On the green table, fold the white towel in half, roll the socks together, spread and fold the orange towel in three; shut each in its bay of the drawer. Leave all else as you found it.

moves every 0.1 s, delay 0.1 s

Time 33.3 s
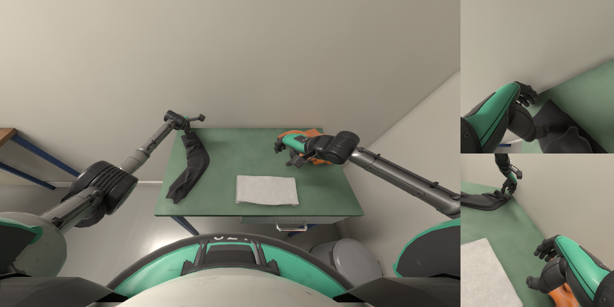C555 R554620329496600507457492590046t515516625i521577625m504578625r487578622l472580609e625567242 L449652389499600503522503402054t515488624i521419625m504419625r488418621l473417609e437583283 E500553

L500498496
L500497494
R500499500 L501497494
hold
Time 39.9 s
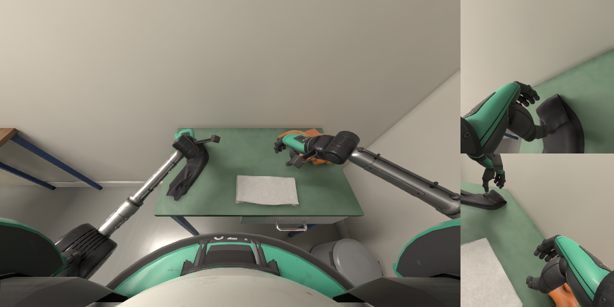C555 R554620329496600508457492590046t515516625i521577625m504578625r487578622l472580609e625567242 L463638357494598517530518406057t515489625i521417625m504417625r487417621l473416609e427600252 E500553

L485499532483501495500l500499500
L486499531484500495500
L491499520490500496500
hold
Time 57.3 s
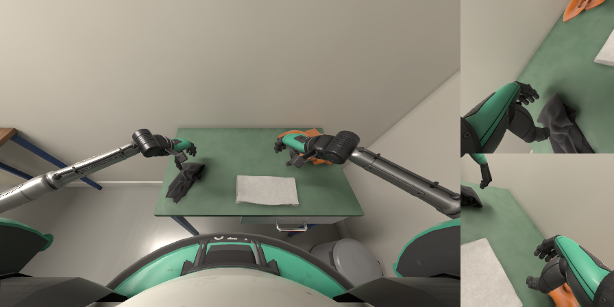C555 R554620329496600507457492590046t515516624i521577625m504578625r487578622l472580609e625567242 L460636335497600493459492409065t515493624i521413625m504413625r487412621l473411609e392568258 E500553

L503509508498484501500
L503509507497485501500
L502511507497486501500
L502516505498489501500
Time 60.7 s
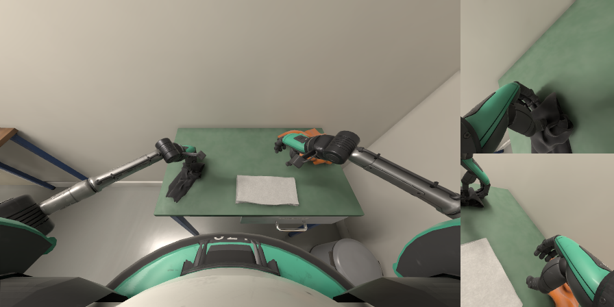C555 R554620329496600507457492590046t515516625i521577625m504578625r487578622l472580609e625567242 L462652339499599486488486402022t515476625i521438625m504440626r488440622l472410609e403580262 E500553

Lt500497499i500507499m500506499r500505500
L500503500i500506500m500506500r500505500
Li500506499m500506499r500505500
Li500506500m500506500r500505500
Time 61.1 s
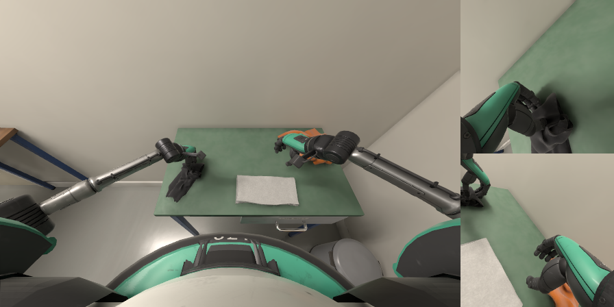C555 R554620329496600507457492590046t515516624i521577625m504578625r487578622l472580609e625567242 L462652339499599486488486402016t515476625i521444626m504445626r488446622l472410609e403580262 E500553

Lt500497499i500506499m501507499r500505500
Lt500497500i500507499r500504500
Lt500494499i499504498m501503498
Lt501488498i499505498m500503498
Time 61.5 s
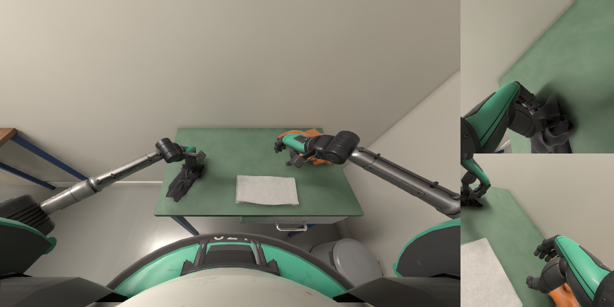C555 R554620329496600507457492590046t515516624i521577625m504578625r487578622l472580609e625567242 L462652339499599486488486402012t515477625i521449626m504451626r488451622l472410609e403580262 E500553

L500503499t501482496i499507497m500504497
Lt501482495i499508497
Lt501483496m500505498
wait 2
Lt501484496i500508497m501505497
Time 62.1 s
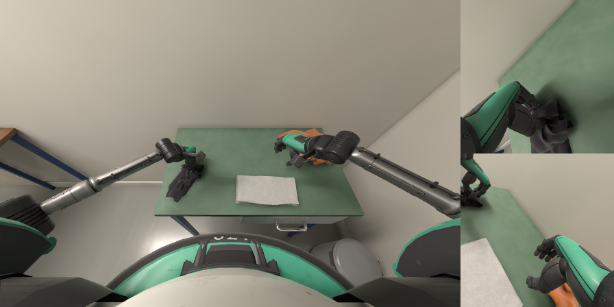C555 R554620329496600507457492590046t515516624i521577625m504578625r487578622l472580609e625567242 L462652339499599486488486402006t515472624i521450625m503451626r488452622l472410609e403580262 E500553

hold
L503502505501500500500
L510499518502500500500i499508497
L517496529503500500500
L519493532503500500500
L514489524505501500500i499508497m501505498
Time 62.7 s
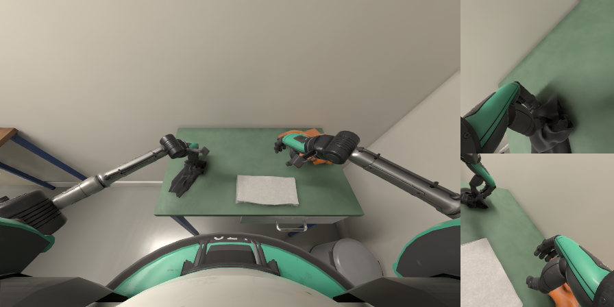C555 R554620329496600508457492590046t515516624i521577625m504578625r487578622l472580609e625567242 L466651346499599488488488402005t515472624i521451625m504452625r488452622l472410609e407582266 E500553

L505481506511503499500
L497476487516505497500m500506498
L491478474516507496500t501485496i499509497
L488484467515509496500t501484496
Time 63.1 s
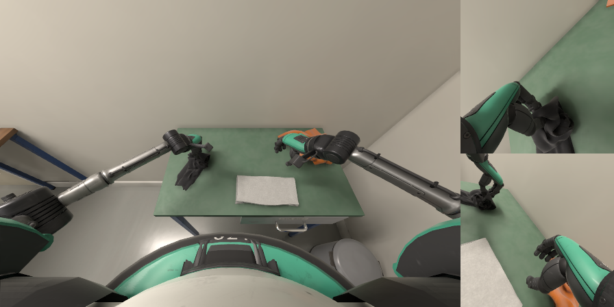C555 R554620329496600507457492590046t515516624i521577625m504578625r487578622l472580609e625567242 L468645349500600501484501401005t515471624i521451625m504452626r488452622l472410609e406581264 E500553

L486492464514511496500
L486498463514511496500
L486504462514511495500
L486508461513511495500
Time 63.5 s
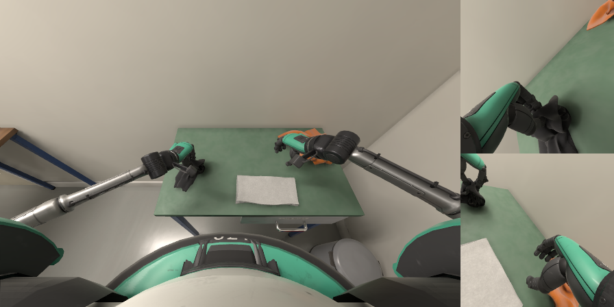C555 R554620329496600507457492590046t515516624i521577625m504578625r487578622l472580609e625567242 L463640337506597522471523407004t515471624i522451625m503452626r488453622l472410609e393575248 E500553

L486510462512512495500e488490457
L488510467511511495500m501505497e495496458
L492508478t500491497i499501499m501497498r499493501l500501500e500500472
L497504491502502499500t500501499i500487501m500486500r499483501l501511501e501501488
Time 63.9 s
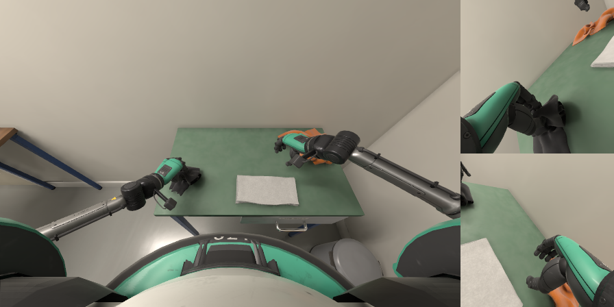C555 R554620329496600507457492590046t515516624i521577625m504578625r487578622l472580609e625567242 L458643323518591537460541418004t516470624i522451625m503452626r488453622l472410609e387571231 E500553

Lt499508500i500479500m500475501r499475501l501512500e500500498
Lt499510501i500480499m501480500r500482499
Lr500490500l499503500
Lt500503500i500495500m501497499r501497499l500503500
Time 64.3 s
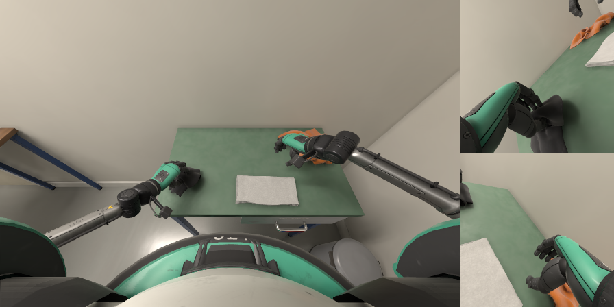C555 R554620329496600507457492590046t515516625i521577625m504578625r487578622l472580609e625567242 L458644320519590538458543420029t515476624i521432626m503430626r487430623l473422609e388571228 E500553

hold
L501496500499501500500t500502500i500499500m500499500r501497499l500500499
L501483498493502503500t500508500i500493500m500493500r500492500l500493500
L499471496487502507500t500502500i500498500m500498500r500497500l500498500
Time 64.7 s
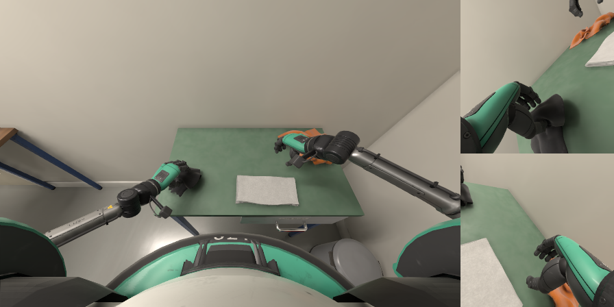C555 R554620329496600507457492590046t515516625i521577625m504578625r487578622l472580609e625567242 L458644320519591538458542420037t515479624i521427625m504427626r488427622l472425609e387571229 E500553

L497474498484500509500t500506500i500494500m500494500r500494500l500495500
L501485502482499509500t500509500i500491500m500491500r500491500l500491500
L505492506482498508500t500515500i500485500m500485500r500485500l501489499
L506495508482496508500t500517500i500483500m500483500r500484500l501489497
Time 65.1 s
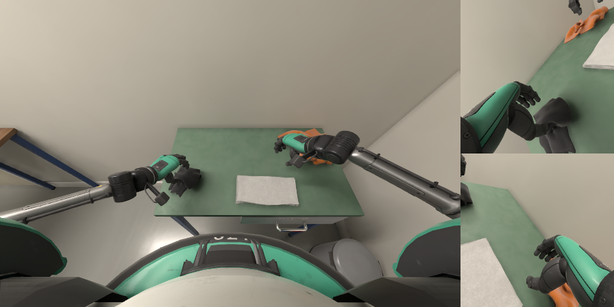C555 R554620329496600507457492590046t515516624i521577625m504578625r487578622l472580609e625567242 L457635320509598519455521413052t515486624i521419626m504420626r488419622l472416610e382557241 E500553

L507498510482495508500t501518499i499486500m500482499r500486499l501490496
L508499511482495508500t501515498i500486498m500485499r500488500l499485493
L508499512482495508500
L508500513482495508500i500495499m500496500r500494500
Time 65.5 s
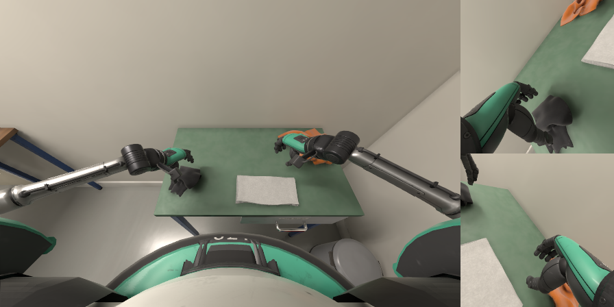C555 R554620329496600507457492590046t515516625i521577625m504578625r487578622l472580609e625567242 L459634323498600493459493409094t515508624i521399625m504398625r488400622l473403606e386562252 E500553

L507500513483495508500r500496500
L507500511484496507500l499496498
L504499507490497505500r500499500
hold
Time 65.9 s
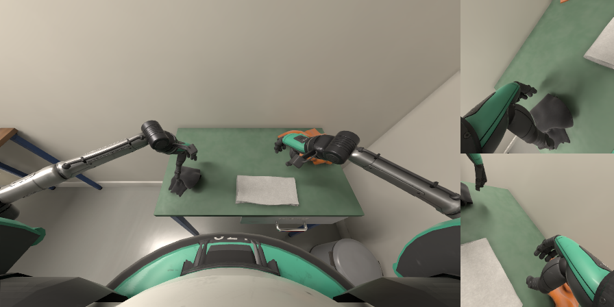C555 R554620329496600507457492590046t515516624i521577625m504578625r487578622l472580609e625567242 L462634327489594468468466412096t515512623i521394624m504394625r487393622l473398604e396569265 E500553

hold
hold
L500500500
hold
